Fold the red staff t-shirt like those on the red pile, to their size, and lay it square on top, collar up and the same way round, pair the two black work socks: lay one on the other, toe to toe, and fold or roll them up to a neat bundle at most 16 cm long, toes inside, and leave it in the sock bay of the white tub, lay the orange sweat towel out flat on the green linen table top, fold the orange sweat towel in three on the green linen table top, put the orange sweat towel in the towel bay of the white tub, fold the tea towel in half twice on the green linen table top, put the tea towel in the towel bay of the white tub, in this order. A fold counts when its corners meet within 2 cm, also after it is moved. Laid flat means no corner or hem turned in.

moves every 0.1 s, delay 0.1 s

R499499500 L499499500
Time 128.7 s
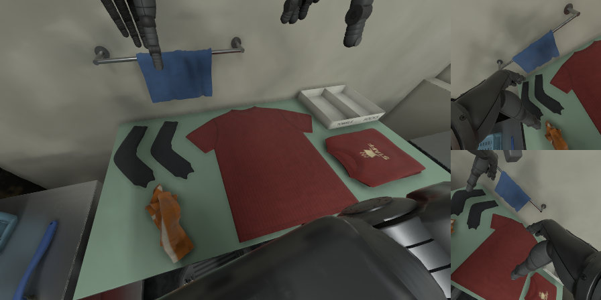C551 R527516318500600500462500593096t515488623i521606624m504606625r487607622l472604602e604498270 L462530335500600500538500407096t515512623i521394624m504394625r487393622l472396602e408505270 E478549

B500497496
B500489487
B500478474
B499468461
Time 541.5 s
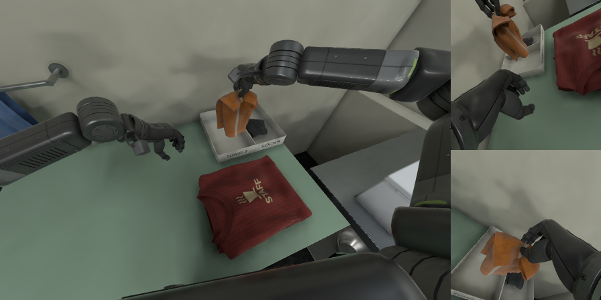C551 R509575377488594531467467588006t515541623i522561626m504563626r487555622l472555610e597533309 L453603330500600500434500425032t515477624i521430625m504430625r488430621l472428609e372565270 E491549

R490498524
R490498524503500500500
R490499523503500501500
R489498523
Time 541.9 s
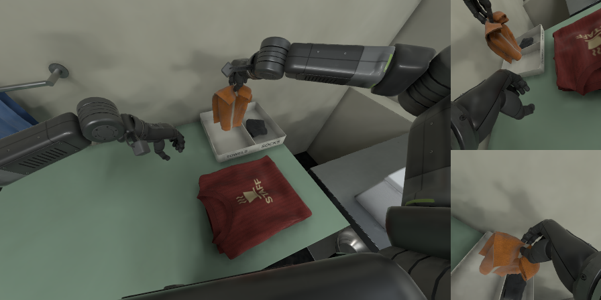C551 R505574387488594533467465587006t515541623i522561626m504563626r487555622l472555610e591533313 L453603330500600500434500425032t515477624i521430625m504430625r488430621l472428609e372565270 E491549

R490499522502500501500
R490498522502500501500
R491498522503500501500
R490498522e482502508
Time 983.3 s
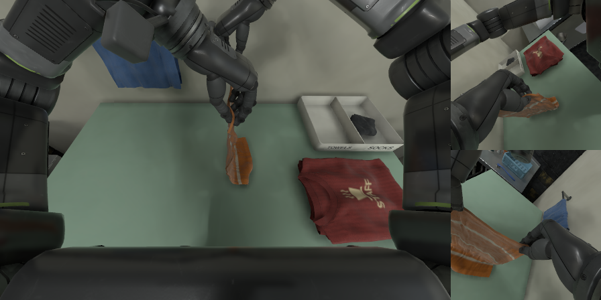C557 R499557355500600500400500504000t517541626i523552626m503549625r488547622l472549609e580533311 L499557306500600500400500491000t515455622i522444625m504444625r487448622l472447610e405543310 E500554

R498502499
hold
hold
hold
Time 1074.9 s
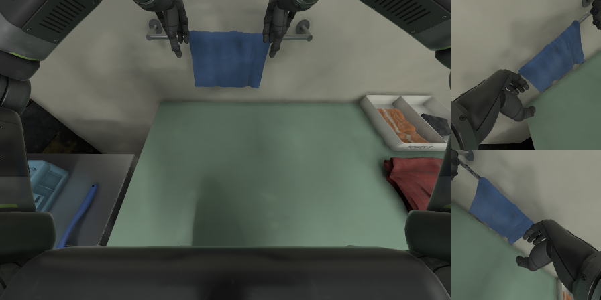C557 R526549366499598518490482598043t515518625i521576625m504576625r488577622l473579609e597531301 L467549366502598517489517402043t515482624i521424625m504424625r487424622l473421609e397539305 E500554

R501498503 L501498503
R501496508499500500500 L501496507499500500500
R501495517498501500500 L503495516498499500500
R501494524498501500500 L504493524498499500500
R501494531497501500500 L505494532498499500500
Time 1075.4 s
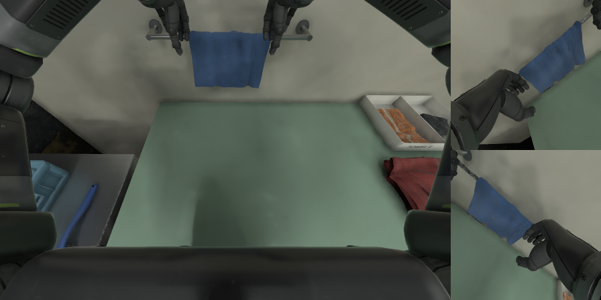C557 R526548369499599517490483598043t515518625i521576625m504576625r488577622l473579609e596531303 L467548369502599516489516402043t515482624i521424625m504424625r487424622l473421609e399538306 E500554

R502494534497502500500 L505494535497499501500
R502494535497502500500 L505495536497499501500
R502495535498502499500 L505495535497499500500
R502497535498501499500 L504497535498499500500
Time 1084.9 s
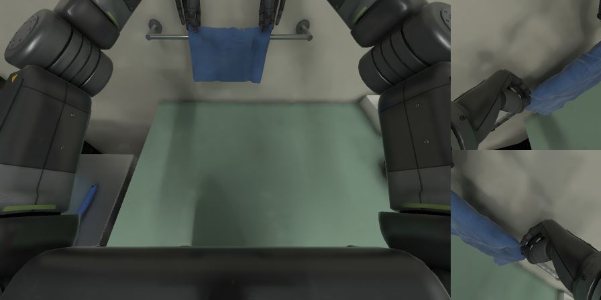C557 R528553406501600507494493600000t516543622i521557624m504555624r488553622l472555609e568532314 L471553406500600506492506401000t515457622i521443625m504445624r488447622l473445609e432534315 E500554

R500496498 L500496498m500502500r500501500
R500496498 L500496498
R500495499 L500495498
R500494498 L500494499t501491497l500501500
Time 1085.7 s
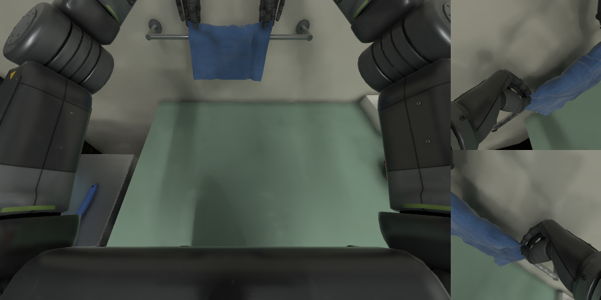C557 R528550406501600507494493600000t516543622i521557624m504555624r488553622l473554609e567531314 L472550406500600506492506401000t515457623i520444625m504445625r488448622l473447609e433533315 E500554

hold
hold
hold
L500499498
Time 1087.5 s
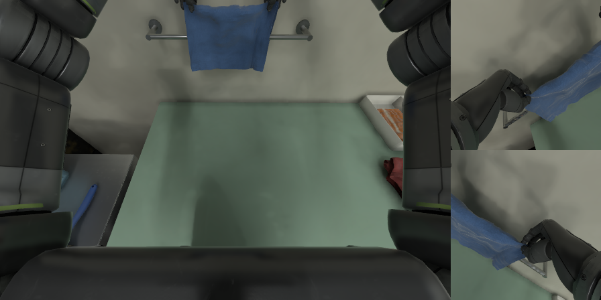C557 R529537401500598519494481598000t515545621i520557625m503554624r488552622l473553609e575526310 L471537402501598519492519402000t515456622i521443625m504446624r488449622l472448609e424530313 E500554

R500477477507500501500 L499477477507500499500e481492493
R499478474507500500500i500484494r500499500l500499500 L500479474507500500500
R500482471507500500500 L500482471506500500500
R500487470505500500500e519495489 L500488470505500499500
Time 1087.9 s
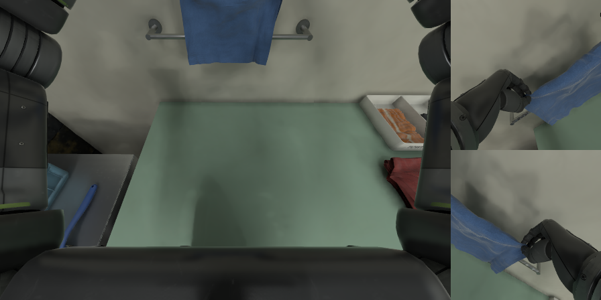C557 R529529395499596528494472596000t515545621i520557625m504553624r488551622l473553609e582524306 L471529395502596527492527404000t515456622i521443625m504446624r488449622l472448609e416528310 E500554

R500493470504500501500t503521490m501493497e519496489 L499493470504500499500
R499499470 L499499469
R499502468i499484493 L499502468
R500503468i499483493r500499500l500499500 L500504468
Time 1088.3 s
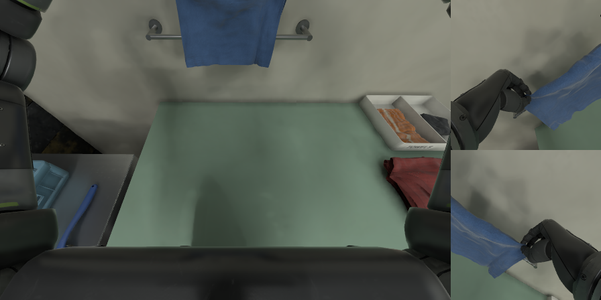C557 R529525384499594535494465594000t515545622i521557625m504553625r488550622l473552609e590523302 L471525384502594534493534406000t515456622i521443625m504446624r488449622l472448609e409528307 E500554

R500504469 L499505470
R500506473499500500500 L500506473499500500500
R499509477497500500500 L500509477497500500500
R500514480496500500500 L500514481496500501500
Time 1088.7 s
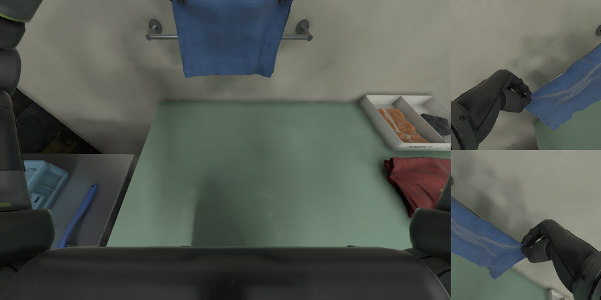C557 R529527371499594535494465594000t515545622i520557625m504554625r488549622l473551609e596524300 L471528372502594534493534406000t515456622i521443625m504446624r488449622l472448609e403529305 E500554

R499520482495500499500 L500520483495500501500
R500525484494500499500e508506497 L500525484494500501500e492508498
R500529486494500499500e507507498 L499528485494500500500e492510498
R499531488495500500500t503521489 L499531487495500500500e492513499
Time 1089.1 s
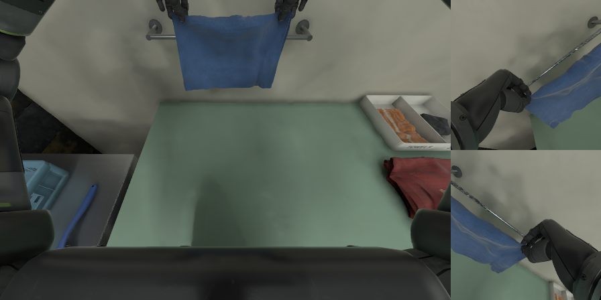C557 R529535365499596529494471595000t515545622i520557626m504554625r488549622l473551609e598526298 L471535365502596529492529404000t515456622i521443625m504446624r488449622l472448609e401532305 E500554

R499531490495500500500 L500531490495501500500e493515500
R500530494495500500500 L500531494495500501500e494513500
R500529497495499500500 L500529497495500501500
R500528499496499500500 L500529499496500500500
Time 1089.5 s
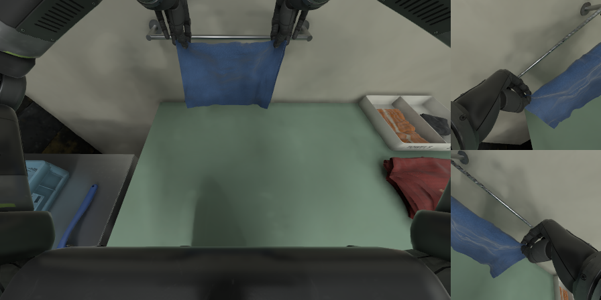C557 R528547361499597523494477597000t515545622i520557626m504554625r488549622l473551609e601530298 L471547361502598522492522403000t515456622i521443625m504446624r488449622l472448609e398537305 E500554

R500528499496500499500 L500527500496500500500
R500528500496500499500 L500528500496500500500
R499528501496500500500 L500528500496500501500
R500528501496500500500 L499528501497500500500
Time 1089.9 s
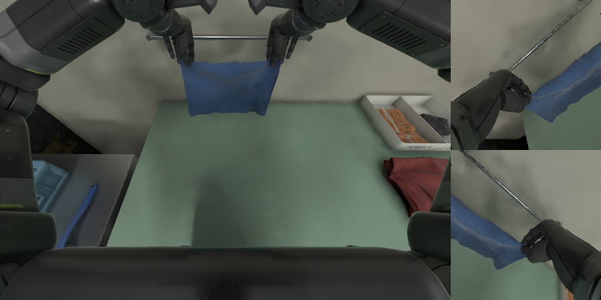C557 R528559361500599517494483598000t515545622i520557626m504554625r488549622l473551609e602535299 L471559361501599516492516402000t515456622i521443625m504446624r488449622l472448609e397542305 E500554

R500528502497500500500 L500528502497500500500
R500529503497500499500e499510503 L500528503497500500500
R500528504497500500500 L500528504496500501500
R500527505497500500500 L500527506496500500500e500511501
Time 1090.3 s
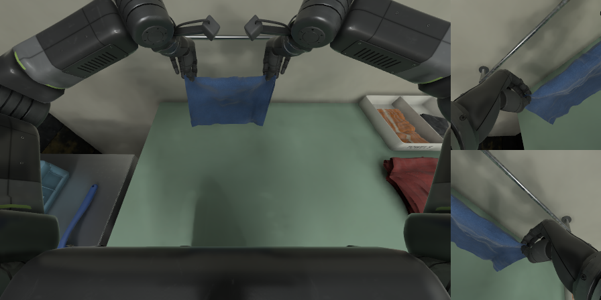C557 R529570362500599512494488599000t515545622i520557626m504554625r488549622l473551609e602540300 L471570362501599512492512401000t515456622i521443625m504446624r488449622l472448609e396548305 E500554

R500524506497500500500 L500525506497500500500e501509501
R500518505 L500519504498500500500
R500511503499500500500 L500511502
R500505500 L500504501
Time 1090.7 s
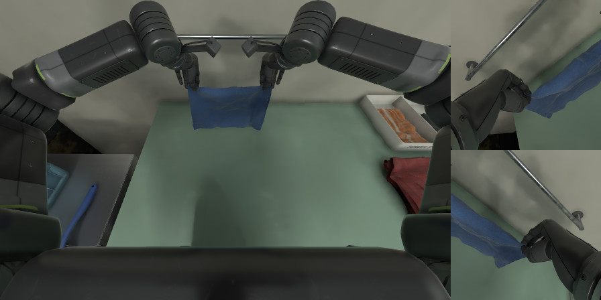C557 R529580364500600508493492599000t515545622i520557626m504554625r488549622l473551609e601544301 L471580364500600507492507401000t515456622i521443625m504446624r488449622l472448609e397552306 E500554

hold
L500499499
hold
hold
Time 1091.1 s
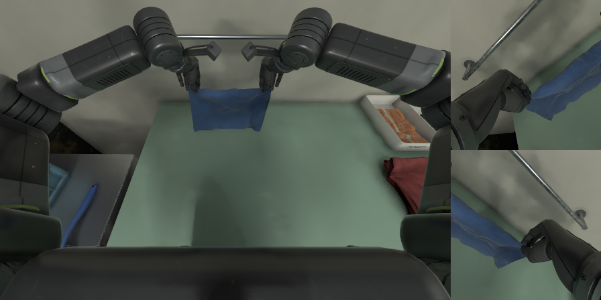C557 R529581364500600508493492599000t515545622i520557626m504554625r488549622l473551609e602545301 L471582365500600507492507401000t515456622i521443625m504446624r488449622l472448609e397552306 E500554

hold
hold
hold
hold
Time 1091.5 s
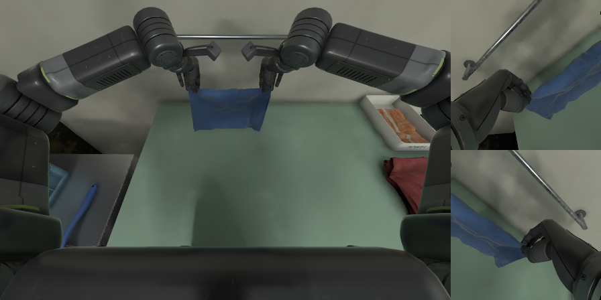C557 R529581364500600508494492599000t515545622i520557626m504554625r488549622l473551609e602545301 L471582365500600507492507401000t515456622i521443625m504446624r488449622l472448609e397552306 E500554

R499500501 L499500501
R499501503 L499501503
R500504508 L500504508
R500506512 L501506511
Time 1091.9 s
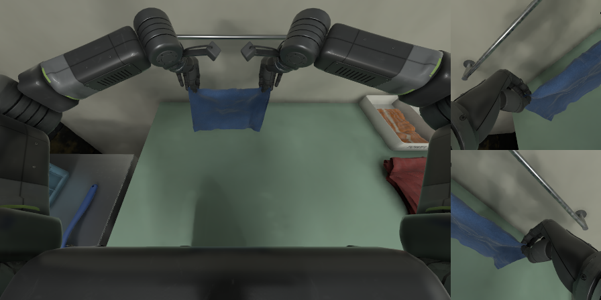C557 R528582365500600508494492599000t515545622i520557626m504554625r488549622l473551609e601545302 L470582366500600507492507401000t515456622i521443625m504446624r488449622l472448609e397553306 E500554

R500508514 L500508514
R500509515 L500509516
R500509515 L500509516
R500510516 L500510516
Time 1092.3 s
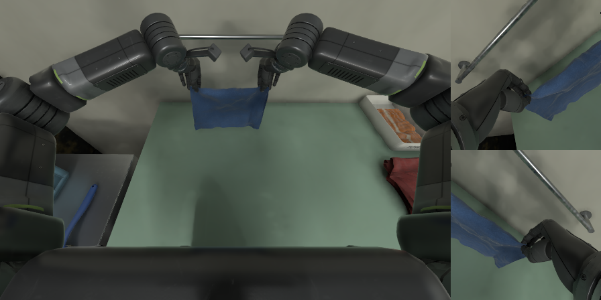C557 R529585371500600508493492599000t515545622i520557626m504554625r488549622l473551609e599547303 L471586371500600507492507401000t515456622i521443625m504446624r488449622l472448609e399554307 E500554

R500510516 L500510515
R500511516 L500511515
R500511516e494503504 L500511516501500500500
R500512516501500500500 L500512516502500500500
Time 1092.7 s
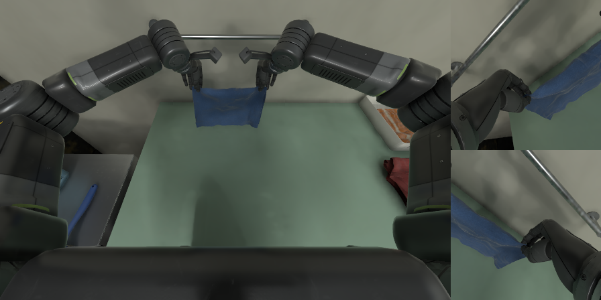C557 R529590378500600508493492599000t515545622i520557626m504554625r488549622l473551609e597549305 L471590378500600507492507401000t515456622i521443625m504446624r488449622l472448609e401557308 E500554

R500511515502500500500 L500512516
R500513513503500500500 L500512514502500500500
R501512507503501500500 L500512507503500500500
R500512499503500500500 L500512499504500500500
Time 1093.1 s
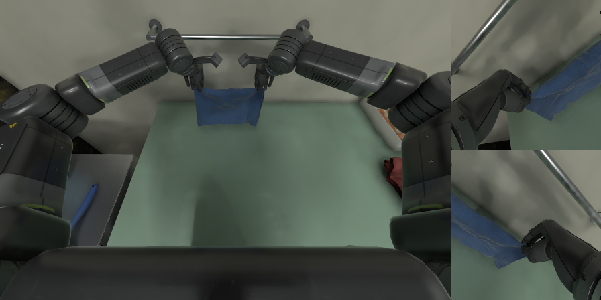C557 R529594383500600510493490599000t515545622i520557626m504554625r488549622l473551609e594551307 L471595384500600509492509401000t515456622i521443625m504446624r488449622l472448609e404559309 E500554

R499510489504500500500 L500510489504500499500e491505495
R500508482505500501500 L499507482504500499500
R500506479504500501500 L500506478504500500500
R500504479503500500500 L499505478503500500500
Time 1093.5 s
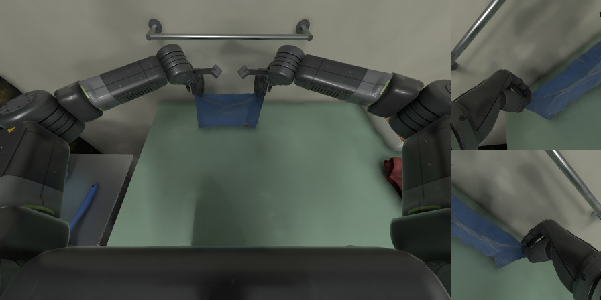C557 R529599381500599515494485599000t515545622i520557626m504554625r488549622l473551609e597554305 L471599381501599514492514401000t515456622i521443625m504446624r488449622l472448609e401561307 E500554

R500503479503500500500 L500504479503500500500
R500504479503500500500 L499504479503500500500
R500504478503500500500e509502493 L500504479503500500500
R499504479503500500500e508501494 L500504479503500500500
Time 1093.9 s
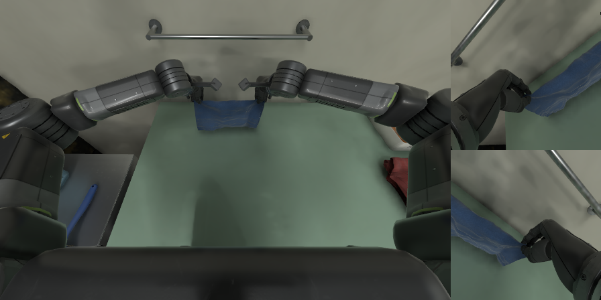C557 R529601373499598520494481598000t515545622i520557626m504554625r488549622l473551609e601556302 L471601373501598519492519402000t515456622i521443625m504446624r488449622l472448609e397564305 E500554

R500504479503500500500 L500504479503500499500
R499505479503500500500 L499505479503500500500
R500505480503500500500 L499505480503500500500
R500506480503500500500 L500505480503500500500
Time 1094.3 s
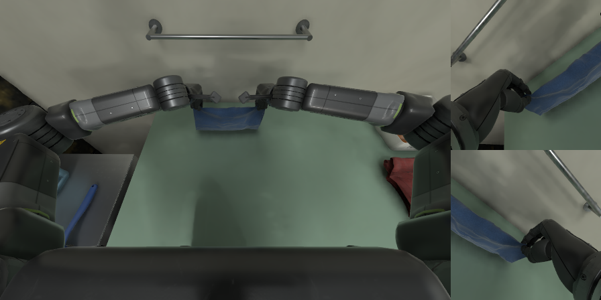C557 R528603365499597524494476597000t515545622i520557626m504554625r488549622l473551609e604557300 L471603365501597523492523403000t515456622i521443625m504446624r488449622l472448609e394566302 E500554

R500507481503500500500 L500506481503500500500e494503495
R500506483 L500507483503500500500
R500505487502500500500 L500505487
R500503491 L499503491
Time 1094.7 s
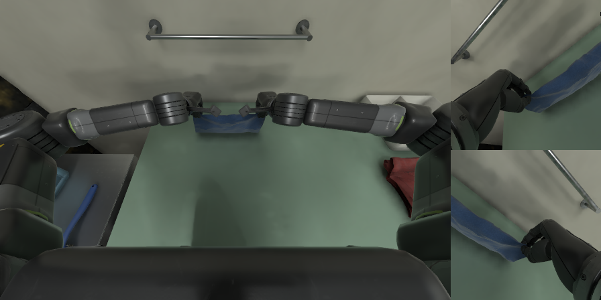C557 R529605359499596527494473596000t515545622i520557626m504554625r488549622l473551609e606560298 L471606360501596527492527404000t515456622i521443625m504446624r488449622l472448609e391568300 E500554

hold
hold
hold
hold
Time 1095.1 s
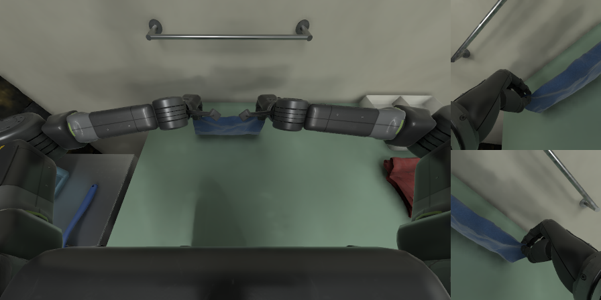C557 R529606357499596528494472596000t515545622i520557626m504554625r488549622l473551609e607561297 L470607357501596527492527404000t515456622i521443625m504446624r488449622l472448609e391569300 E500554

hold
L501499499
hold
L501499500
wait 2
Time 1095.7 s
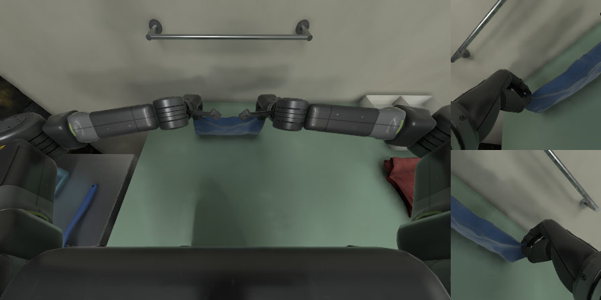C557 R529606357499596528494472596000t515545622i520557626m504554625r488549622l473551609e607561297 L471607358501596527492527404000t515456622i521443625m504446624r488449622l472448609e391569300 E500554

L500499499501500500500
L500499498
R499500497 L500500497
R499502495 L500502495
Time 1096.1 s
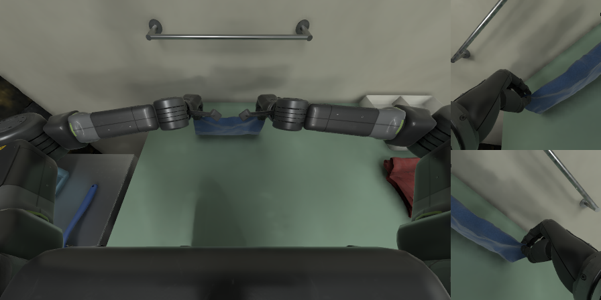C557 R529606357499596528494472596000t515545622i520557626m504554625r488549622l473551609e607561297 L471607358501596528492528404000t515456622i521443625m504446624r488449622l472448609e391569300 E500554

R500505491 L500504491
R500507487 L499507487
R500509484 L499509484500501500500
R500510483500499500500e504504496 L499510483
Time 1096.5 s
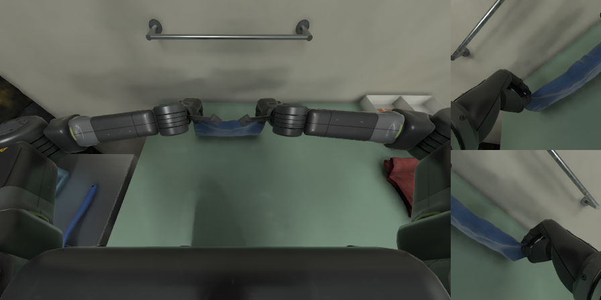C557 R528609354499596528494472596000t515545622i520557626m504554625r488549622l473551609e607562297 L471609354501596528492528404000t515456622i521443625m504446624r488449622l472448609e390570299 E500554

R500510483e504504496 L500511483
R500511483e504505496 L500511483
R500511483e502506497 L500511483500501500500
R500512483500499500500 L500511483
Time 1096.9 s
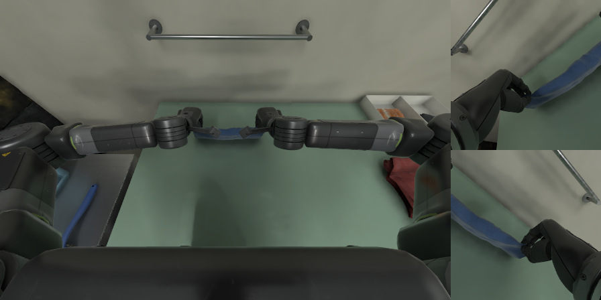C557 R528613348499596528493472596000t515545622i520557626m504554625r488549622l473551609e608564296 L471613348502596528491528404000t515456622i521443625m504446624r488449622l472448609e389573297 E500554

R499512483 L500511483
R499512484500499500500 L500512484500501500500
R500511484500499500500 L500512484
R500512484 L500512484500501500500
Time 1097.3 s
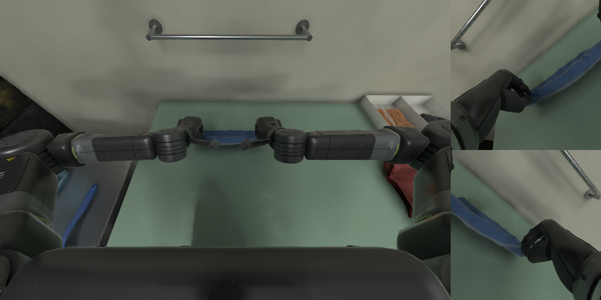C557 R528618342499596528492472596000t515545622i520557626m504554625r488549622l473551609e609567294 L471618342502596528490528404000t515456622i521443625m504446624r488449622l472448609e388576296 E500554

R500512484500499500500 L500512484500501500500
R500513484500499500500 L499512484500502500500e497505495
R500512484500499500500 L499513484e497505495
R500513485500498500500 L500513485
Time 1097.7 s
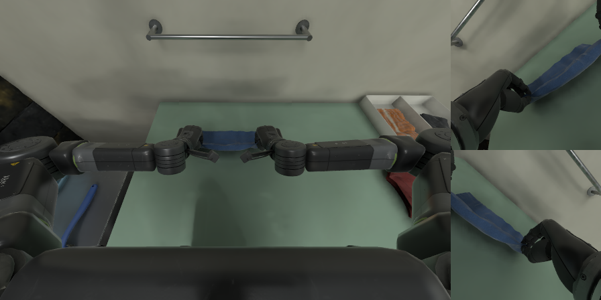C557 R528623336498596528490472596000t515545622i520557626m504554625r488549622l473551609e610571292 L471623336503596528488528405000t515456622i521443625m504446624r488449622l472448609e387579293 E500554

R500512485 L500513484500501500500
R500513484 L500513484
R500513484500499500500 L499513485500502500500
R499513485500498500500e501507496 L500513485
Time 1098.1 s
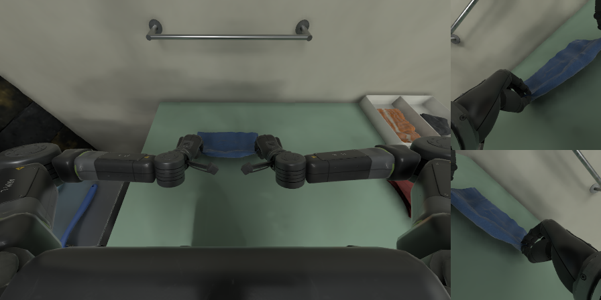C557 R528628330498596528489472595000t515545622i520557626m504554625r488549622l473551609e611574290 L471629331503596528487528405000t515456622i521443625m504446624r488449622l472448609e387582291 E500554

R500513485e501506496 L500513485
R500513486500499500500e500507497 L500513485500501500500
R500514485500499500500 L500513485500502500500
R500513485500498500500 L499513485
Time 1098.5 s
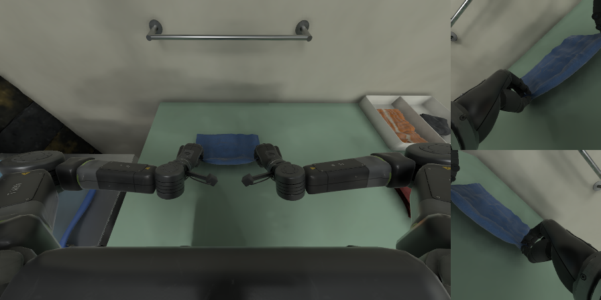C557 R528634325497596528487472595000t515545622i520557626m504554625r488549622l473551609e611577289 L471634325504596528485528405000t515456622i521443625m504446624r488449622l472448609e386586289 E500554

R500512485 L499513485500502500500
R500512485500499500500 L499512485
R500512485500499500500 L500512485
R499511486 L500510487500501500500e500505496
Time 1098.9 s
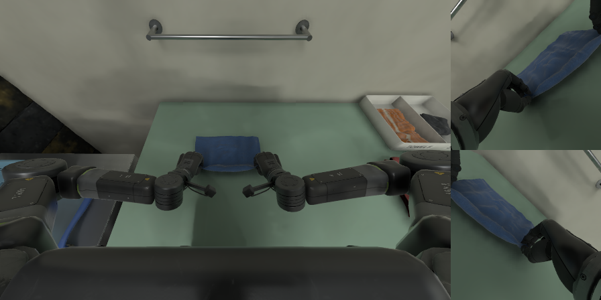C557 R528639319497596528485472595000t515545622i520557626m504554625r488549622l473551609e611581287 L470639319504596528483528405000t515456622i521443625m504446624r488449622l472448609e385589286 E500554

R500507490500499500500 L500508490
R500504494 L500504494
R500502497 L500502497
hold
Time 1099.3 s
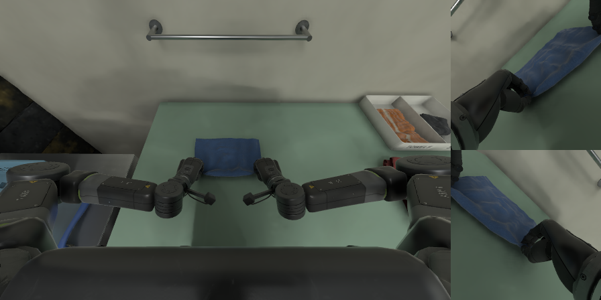C557 R528641316496596528484472595000t515545622i520557626m504554625r488549622l473551609e611584285 L470642316504596528482528406000t515456622i521443625m504446624r488449622l472448609e385591284 E500554

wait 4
R500499501 L500500500
hold
hold
hold
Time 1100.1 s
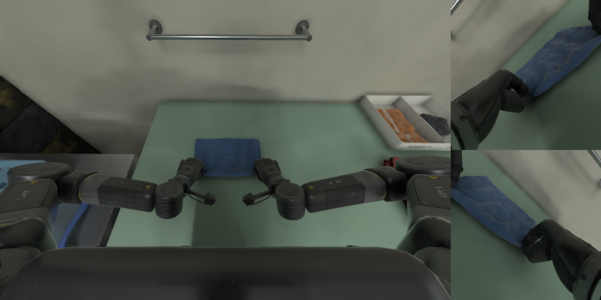C557 R528642316496596528484472595000t515545622i520557626m504554625r488549622l473551609e611584285 L471642316504596527482528406000t515456622i521443625m504446624r488449622l472448609e385591284 E500554

R501500499 L499500499
R502501499 L498500498
R502501498498500500500 L497501498498500500500
R501501498496500500500 L497501498496500500500
R501500498495500499500 L497500498495500501500
